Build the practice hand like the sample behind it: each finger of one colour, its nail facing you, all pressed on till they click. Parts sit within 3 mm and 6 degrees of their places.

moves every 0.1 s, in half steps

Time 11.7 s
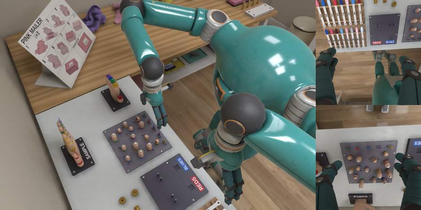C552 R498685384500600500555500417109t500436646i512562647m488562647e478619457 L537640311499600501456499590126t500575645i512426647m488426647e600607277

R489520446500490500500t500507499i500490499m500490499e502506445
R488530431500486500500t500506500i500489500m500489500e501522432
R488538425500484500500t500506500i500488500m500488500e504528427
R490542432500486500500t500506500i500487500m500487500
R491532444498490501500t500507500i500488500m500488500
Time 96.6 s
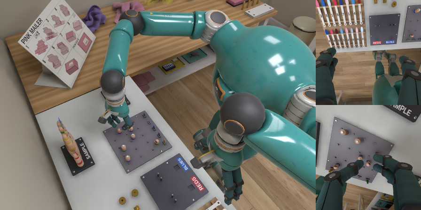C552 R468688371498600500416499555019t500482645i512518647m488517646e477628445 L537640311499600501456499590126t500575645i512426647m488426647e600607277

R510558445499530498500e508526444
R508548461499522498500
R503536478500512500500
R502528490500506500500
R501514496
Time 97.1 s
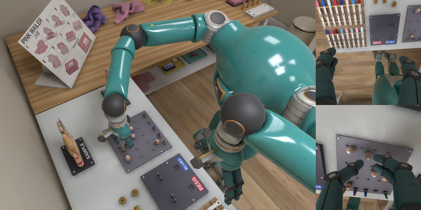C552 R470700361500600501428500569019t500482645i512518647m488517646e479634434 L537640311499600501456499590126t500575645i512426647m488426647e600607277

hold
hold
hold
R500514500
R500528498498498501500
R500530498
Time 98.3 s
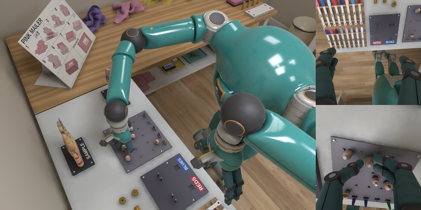C552 R470707361500600499427500569019t500482645i512518647m488517646e479638434 L537640311499600501456499590126t500575645i512426647m488426647e600607277

Rt500505500i500495500m500495500
Rt500505500i500495500m500495500
Rt500500499i500495500m500501500
Ri500494500m500501500
R500502500t500515493i500490495m500488495
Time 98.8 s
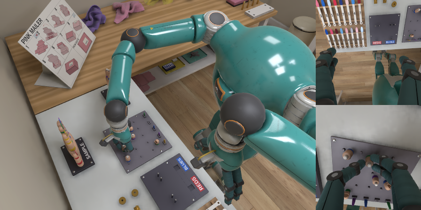C552 R470707361500600499427500569011t500485645i512511647m488514647e479638434 L537640311499600501456499590126t500575645i512426647m488426647e600607277

Rt500527487i500483491m500479491
R500498500t500525488m500481492
R500486500t500526485i500481490m500479490
R500472502500502500500t500525486m500478490
R496460516502508500500
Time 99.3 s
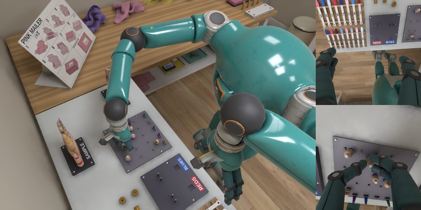C552 R470705361500600499428500569005t500489644i512510646m488513646e479636435 L537640311499600501456499590126t500575645i512426647m488426647e600607277

R494450532502516500500
R490438547500526500500
R485430560500534498500
R483428568502540499500
R484428570504544499500
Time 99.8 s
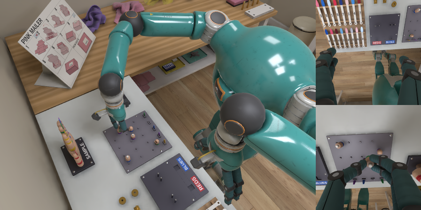C552 R467687375500600500448500586005t500489644i512510646m488513646e477627448 L537640311499600501456499590126t500575645i512426647m488426647e600607277

R484430572504548499500
R481430574502550499500
R483434574502552499500
R483434576504554501500m500478489e512462559
R481436576504552501500e517462556
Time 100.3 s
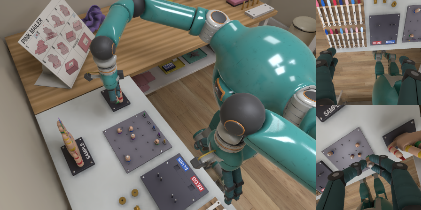C552 R462669395501600502494498600005t500489644i512510646m488513646e479617466 L537640311499600501456499590126t500575645i512426647m488426647e600607277

R481438578504550499500
R481444582504548499500
R479444583504546501500
R481456586504540501500
R480472581504534501500
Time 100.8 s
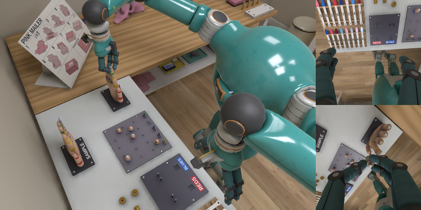C552 R457655415503600504534495594005t500489644i512510646m488513646e485611482 L537640311499600501456499590126t500575645i512426647m488426647e600607277

R485502560504524501500
R491532537502516500500
R496540516
R499530504
R500516500
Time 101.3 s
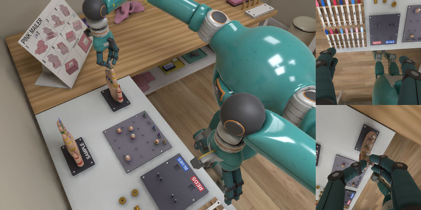C552 R454659427503600505549494587005t500489644i512510646m488513646e487613489 L537640311499600501456499590126t500575645i512426647m488426647e600607277

hold
hold
hold
R496504499504500501500t500524487
R492510498
R492514498504502501500
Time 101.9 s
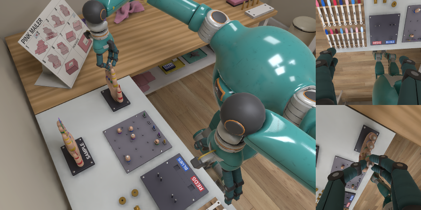C552 R454661427503600507549493587005t500489644i512510646m488513646e486613488 L537640311499600501456499590126t500575645i512426647m488426647e600607277

R496514499e500496498
R500512500
R500510500
R500512500
R500510500
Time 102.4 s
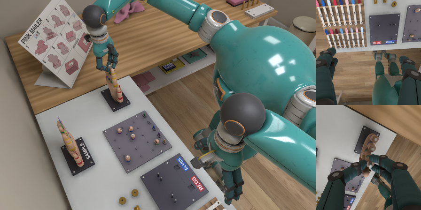C552 R453664427503600508550492586005t500489644i512510646m488513646e486613488 L537640311499600501456499590126t500575645i512426647m488426647e600607277

hold
hold
hold
R500510500
R500520500
